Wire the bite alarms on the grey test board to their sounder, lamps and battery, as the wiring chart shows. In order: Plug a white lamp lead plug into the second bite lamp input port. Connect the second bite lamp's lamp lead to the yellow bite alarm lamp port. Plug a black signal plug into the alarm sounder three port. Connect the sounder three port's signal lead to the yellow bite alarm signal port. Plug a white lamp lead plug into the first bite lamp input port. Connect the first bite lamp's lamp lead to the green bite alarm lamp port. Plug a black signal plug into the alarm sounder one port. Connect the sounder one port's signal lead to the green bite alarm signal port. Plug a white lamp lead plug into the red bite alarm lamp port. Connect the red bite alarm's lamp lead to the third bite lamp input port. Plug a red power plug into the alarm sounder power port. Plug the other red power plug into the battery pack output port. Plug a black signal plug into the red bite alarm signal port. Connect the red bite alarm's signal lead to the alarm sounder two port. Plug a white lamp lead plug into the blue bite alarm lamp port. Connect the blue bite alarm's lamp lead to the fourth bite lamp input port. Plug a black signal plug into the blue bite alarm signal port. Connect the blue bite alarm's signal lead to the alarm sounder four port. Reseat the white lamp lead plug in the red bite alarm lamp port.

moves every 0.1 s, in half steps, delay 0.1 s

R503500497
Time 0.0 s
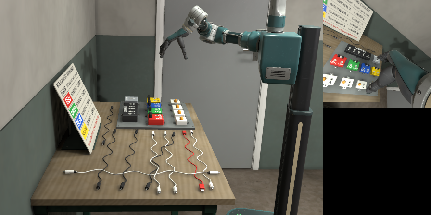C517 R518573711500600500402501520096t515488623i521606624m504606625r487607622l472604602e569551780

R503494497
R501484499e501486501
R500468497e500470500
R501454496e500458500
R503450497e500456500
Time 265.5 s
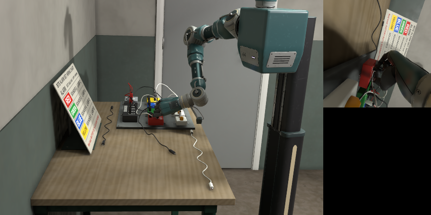C517 R500636672443550565424498435002t515535606i518559609m507545563r490543556l478541551e544550712

Rt501494500i499507499m500499505r500498504l501498503
Rt502497500i499505499m500498507r500499503l501498505
Rt502499500i500501499m500499507r500499507
R503496497m499500505
R509482494m499501503l500500502
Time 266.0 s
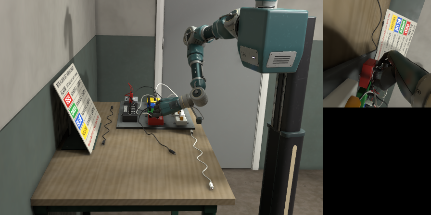C517 R500636672443550565424498435010t517529606i517566608m506543572r490540563l479539556e544550712

R513464490m500500502r500500502
R510448484499500499500r500500502l500500502
R504436479496500493500m500500501
R486428463485502482500l501500502
R468428445470504470500
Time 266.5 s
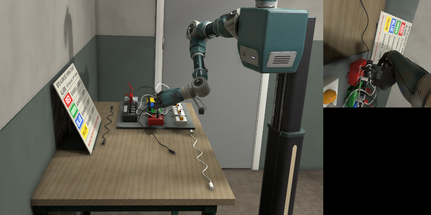C517 R500622667447558562423499436010t517529606i517566608m506543574r490540566l479539559e549541716

R459442428459504464500t500503499i500497499m500500499r500500499
R464460418453504462500t500501500i500498500m500501500r499500500
R482474411449506460500t501504499i501496499m500500499r500500499l500500499
R505482405449506460500t500499501i500500501m500500501r500500501l500500501
R529492407452506463500r501500500l500500501
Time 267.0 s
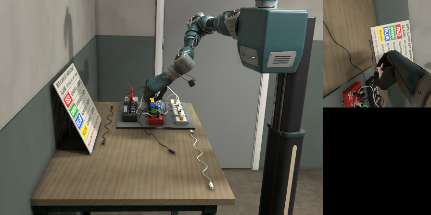C517 R494613646474590534420500439006t518532605i518563607m506543573r490540566l479539559e548535717

R544502411453506464500r500500501e482500493
R555512417453506467500r499500500
R555522420453504467500r499500500
R554534421453504467500l500500499
R546542421455506469500
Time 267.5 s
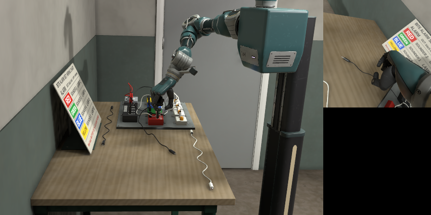C517 R507616621505600492417500444009t517530607i518564608m506543574r490540566l479539560e542538714

R534558427458504472500
R523570435465504476500
R514574455477504486500
R509570475489502494500
R506556489494500497500e496532484
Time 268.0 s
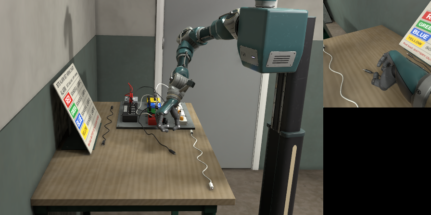C517 R514633603524589462415500447009t517530607i518564608m506543574r490540566l478539559e537552707

R503540494
R500522497
hold
hold
hold
hold
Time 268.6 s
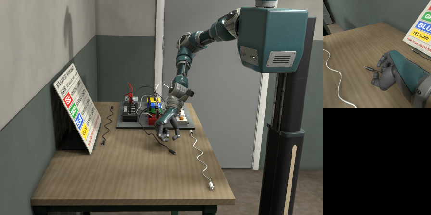C517 R514641602525588460415500447009t517530607i518564608m506543574r490540566l478539559e536558704

hold
hold
R501500499
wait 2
R504508487
R506516475
R507524470
R510530470
R507530479
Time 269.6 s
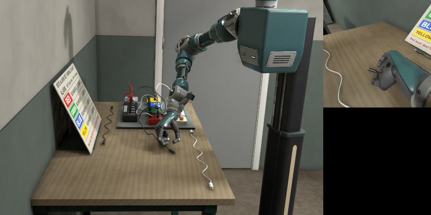C517 R515645597525588460415500447009t517530607i518564608m506543574r490540566l478539559e535564700

R504528490
R503522497
R504514499
R501506499
hold
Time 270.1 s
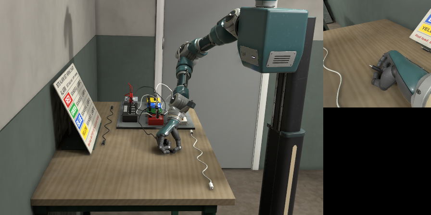C517 R516651595525588460415500447009t517530606i518564608m506543574r490540566l478539559e535568698

hold
Rt500503500i500497500
Rt500505500i500495500
R503504500
Ri501495500
